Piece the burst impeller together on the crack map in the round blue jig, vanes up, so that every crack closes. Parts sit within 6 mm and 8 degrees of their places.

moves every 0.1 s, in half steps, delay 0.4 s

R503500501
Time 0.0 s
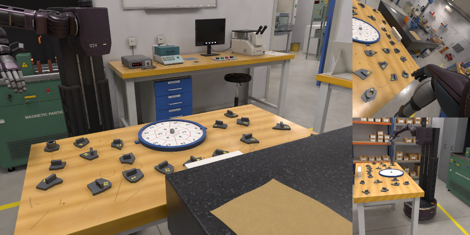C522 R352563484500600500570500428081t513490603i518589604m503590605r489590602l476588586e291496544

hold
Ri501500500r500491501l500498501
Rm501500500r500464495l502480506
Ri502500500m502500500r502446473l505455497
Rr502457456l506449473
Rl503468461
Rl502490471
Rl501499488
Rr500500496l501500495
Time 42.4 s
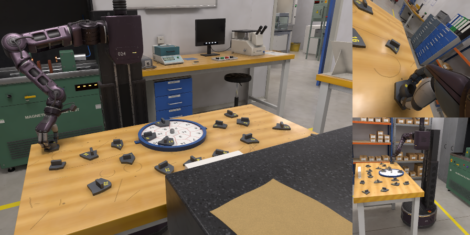C522 R365624492500600500467500405031t513516604i520560605m505560605r492534555l483533550e330532533

R510466502500484500500t501509499i500496500m500497499r500500498l500500498
R524454504500474500500m500496499r500500498l500500498
R549444510500462500500i500494499m500495499r500500498
R577442515500450500500t500510498i499494498m500494498r500500498l500500498
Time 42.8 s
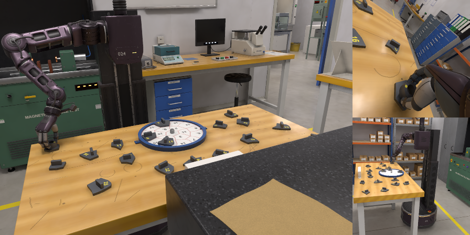C522 R365624492500600500468500405029t513517604i520559605m505559605r492534554l483533549e329531534

R604450520499442498500t501511497i499493498r500500498
R624466524499438498500t501512497m500494498r500500498l501501498
R638480526500436500500r500500498
R642490527500436500500r500500498l500501498
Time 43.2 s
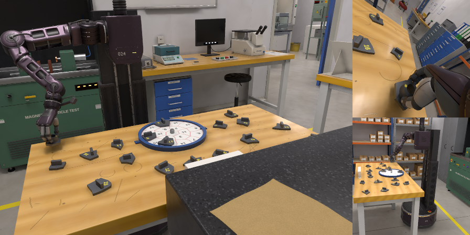C522 R371615493500600500488500401029t513518605i520559606m505559605r492534552l482533547e326528539

R642496527500436500500
R641498527502436499500
R641498527502436499500r499501499l500501499
R641498527499436498500e594514423
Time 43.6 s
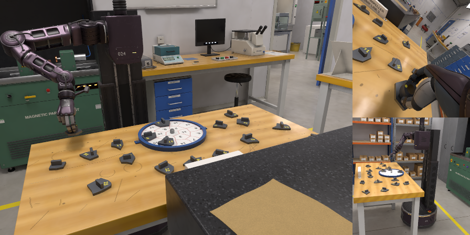C522 R395609497500600500529500404028t513518604i520559605m505559605r492534549l483534545e333531529

R641500527499436498500e606506424
R641500529500436500500e619500429
R639498528500436500500r500501499e623490438
R641496529499434498500e638480447
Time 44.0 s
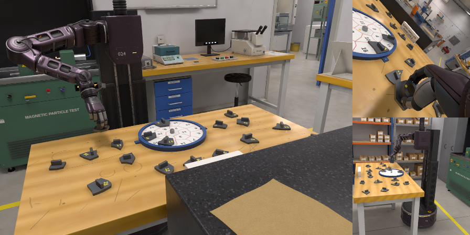C522 R423609502500600500567500426028t513518604i520559605m506559605r492535548l482534543e349535514

R641496527501436497500e648468458
R639498528502436499500e663450471
R633498526500438500500
R617498525500444500500
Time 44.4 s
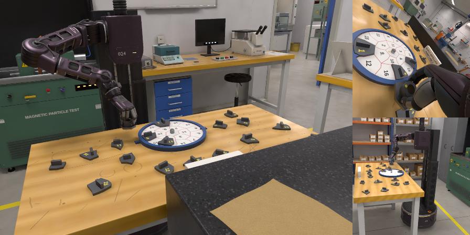C522 R450609508500600500592500461028t513518604i520559605m506559605r491535547l482535543e374534501

R592500521500456500500
R565502516499468498500
R540508510499480498500
R520512506499488498500
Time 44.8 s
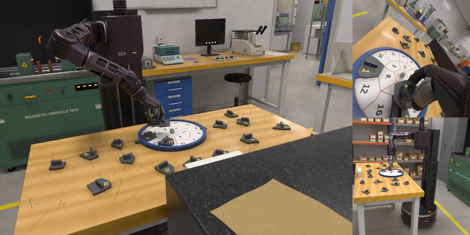C522 R476609512500600501600500503028t513518604i520559605m506559605r491536547l482535543e406523497

R508514503
R501514502
hold
hold
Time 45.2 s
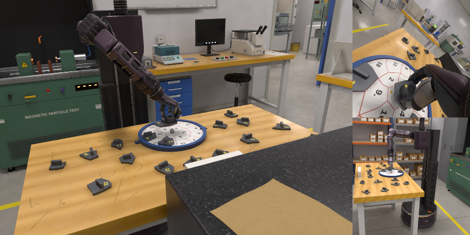C522 R488610515500600500598500522028t513518604i520559605m506559605r491536547l482535543e422516502

R501500502
hold
hold
R499516503503504501500
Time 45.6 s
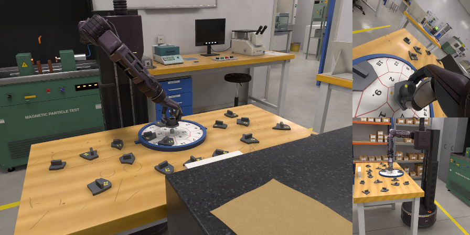C522 R489612515500600500597499524028t513518604i520559605m506559605r491536547l482535543e425517503

R498532505503506501500
R497536503
R499528503
R501520502
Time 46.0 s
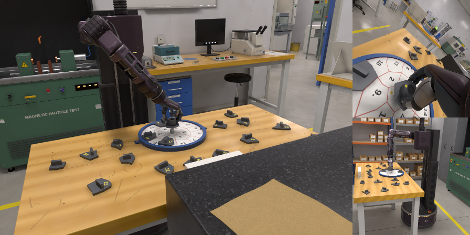C522 R489613515500600501597499524028t513518604i520559605m506559605r491536547l482535543e425518503

R501516502t501509498i499495499m500496499
R501508502t500503500i500498500m500499500
Rt500499500i500501500m500501500
Rt500497500i500503500m500503500
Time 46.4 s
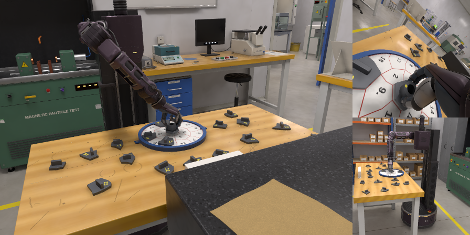C522 R488620515500600502598500522028t513518604i520559605m506559605r491536547l482535543e424525502

Rt500495500i500505500m500505500
Rt500493500i500509500m500509500r500500503l500500502
Rt500495500i500507500m500507500r500499503l500499503
R501500502r500498506l501498505
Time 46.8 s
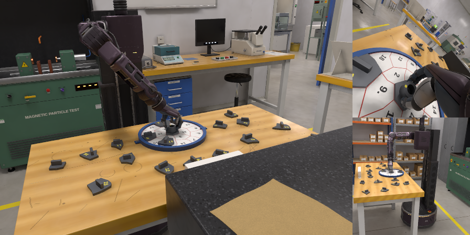C522 R488621515500600502598500522032t513516604i520560605m506560605r491536547l482535543e424526502

Rr500500504l500499503
Rr500500503l500500503
Rr500500502l500500501
Rl500500501
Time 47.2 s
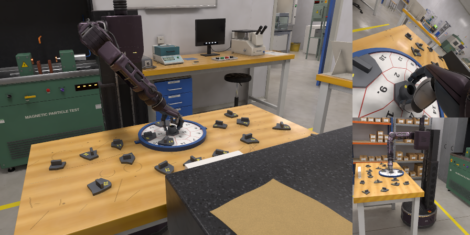C522 R488621515500600501598500522046t512510604i520568605m506569605r492535550l482534546e424526502

Rl500500501
Rr500500501
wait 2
R501482502
R498466501500502500500
R487456495500506500500
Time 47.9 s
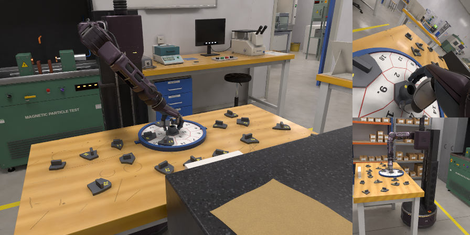C522 R488621515500600501598500522047t512510604i520569605m506569605r492534555l482533549e424526502

R472460487500514500500t500506500i500494500m500494500l501499501e432496477
R448474473502526499500t500503500i499499500m500499500
R426490459502536499500t500508500i499497500m500497500r500500499l501500499
R405498447500544500500t500504500i500495500m500495500r500500501l501500500
R393500440498550501500t500504500i500495500l500500501
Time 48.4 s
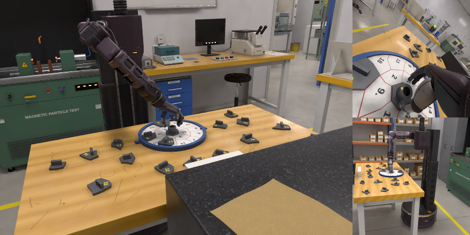C522 R487615514500600501598500519046t513510604i520569605m506569605r492534555l482533549e418522500

R387500438498554501500t500503500i500495500m500495500l500500501
R384502435500556500500t500504500i500496500m500496500e373524526
R385502437500554500500t500502500i500498500m500498500
R386500436501554502500t500507499i500496499m500496499r500500498l500500498
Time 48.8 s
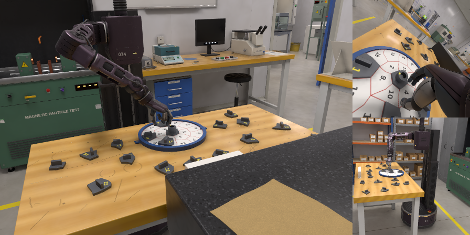C522 R472612505501600502600499494034t513516604i520563605m506563605r492534555l483533550e390532497

R386500436499554503500t500501500i500499500m500499500r500499500l500500499
R386500434499554503500t500505499i500497499m500497499r500500499
R385500437498554501500t500498500i500501500m500501500r500500501l500500501e426494541
R384500435500554500500
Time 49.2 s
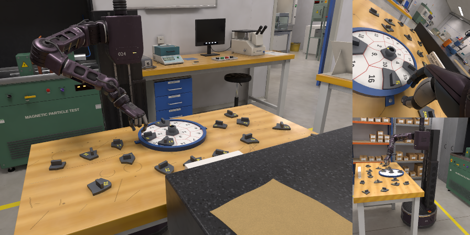C522 R449613493502600501591499458026t513520604i520559605m506559605r492534556l482533550e366536503

R386500434498554501500t500497501
R386500434501554502500
R386500436499554503500
R386500436499554503500
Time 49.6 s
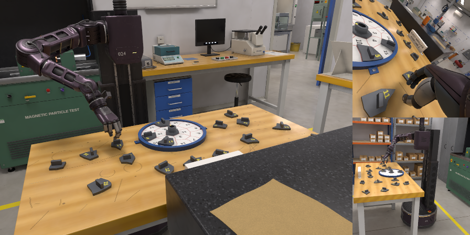C522 R429613481501600501573500432021t513523604i520556605m506556605r492534555l482533549e354536510

R399504443499550503500e483492515
R414506452500544500500
R439510464500532500500
R459514477500522500500
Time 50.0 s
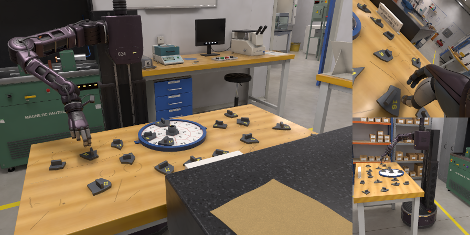C522 R404613467501600501539500408025t513520605i520558605m506558605r492534556l482533550e343534518

R479514488499514503500
R490516493
R499514498
R501510502
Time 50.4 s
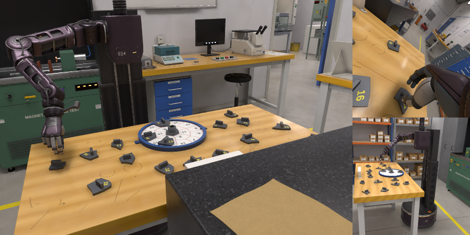C522 R388615458501600501514501401025t513520605i520558605m506558605r492534556l482533550e342534519

R501506502
hold
hold
hold
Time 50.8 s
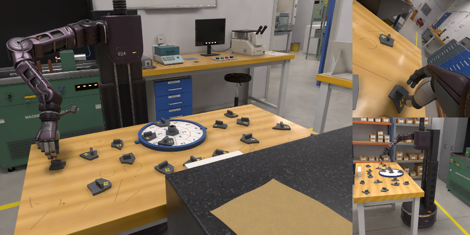C522 R386617456500600500509500400025t513520605i520558605m506558605r492534556l482533550e343535518

R499508503t500504499
R496518502499502498500t500508499i500498500m500498500r500500498l500500499
R496526502t500506500i500497501m500496501r500499500l501500500
R499526503i500497500r500499500
R503518501t500502500i500496500m500495500r500500501
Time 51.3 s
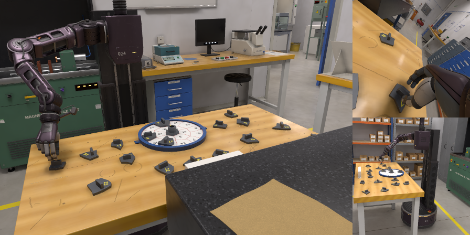C522 R386618456500600500509500400025t513520605i520558605m506558605r492534556l482533550e343536518

R501510502t500504500i500495500m500494500
Rm500494500
R501500502t500504500i500495500m500494500
Rt500499500i500494500m500499499
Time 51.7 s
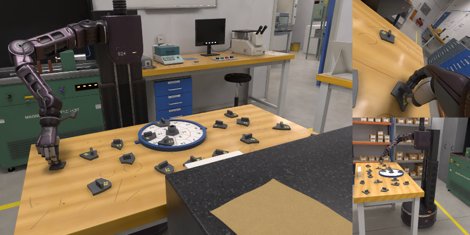C522 R385623457501600500508500400016t513527604i520556605m506555606r492533555l482533550e344538518

Ri500494500
Rt500505499i500499499m500497499
Rt501511497i499499498m499494498r500500498l500500499
Rt501515495i499497498m499493498l500500498
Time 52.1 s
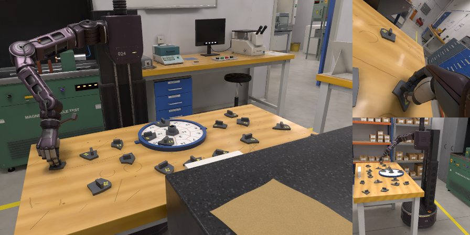C522 R385624456501600500508500400008t513529605i520551606m506549606r492534556l483533550e345539518

R501494502498496501500i499495498m499493497r500500497
R503482501498492501500l501500498
R507466506500484500500t501512496i499494498r500500498l501500498
R517452514500474500500r500500498
